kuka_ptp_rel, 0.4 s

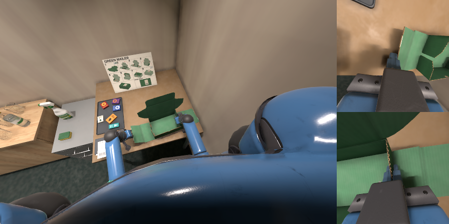R joints 3 -12 101 6 -57 -10, 471 -217 27, 52 5 -85, 9 -100 -1, 7. L joints 1 -11 108 17 -84 5, 417 161 56, 23 -28 -93, 7 -95 30, 0. Torso joints 761. Base. Camera 91 -18 870, 47 -15 -87, -30 -95 0

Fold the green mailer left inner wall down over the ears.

R: PTP_REL {A1 -0.76, A2 0.00, A3 0.05, A4 -1.27, A5 0.04, A6 1.16}
R: GRIP(0.0)
L: PTP_REL {A1 -6.44, A2 0.85, A3 6.70, A4 -1.41, A5 -5.51, A6 8.19}
L: GRIP(40.0)
SET_base({forward 0.0, left -0.2, turn_left -0.05})
